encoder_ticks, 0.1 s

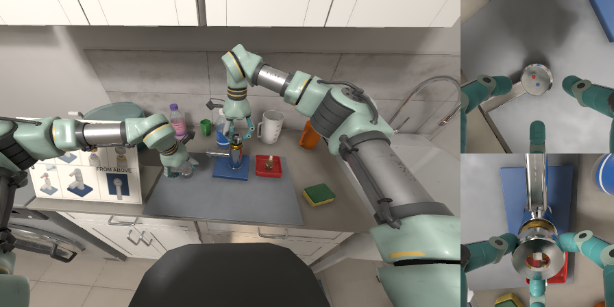R joints 99 9 -83 64 -130 126 -127, 581 -29 187, 0 0 -100, 76 -65 0, 47, tips 0 -30 145, 27 17 146, -28 17 146. L joints 97 42 -101 116 -134 90 -48, 525 178 83, 35 -3 -94, -14 -99 -2, 59, tips 0 37 147, 32 -19 146, -32 -18 147. Torso joints 349. Base. Head -1 42. Camera 111 0 529, 74 -1 -68, -2 -100 0
3171,2145,1101,2780,566,3480,600,47,0,-30,145,27,17,146,-28,17,146,3156,2524,897,3367,523,3070,1506,59,0,37,147,32,-19,146,-32,-18,147,349,0,0,2048,2038,2528

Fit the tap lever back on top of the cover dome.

3155,2148,1102,2792,561,3468,619,32,0,-1,131,-13,-4,120,11,-4,121,3156,2524,897,3367,523,3070,1506,58,0,37,147,31,-19,146,-33,-18,147,349,0,0,2048,2038,2528
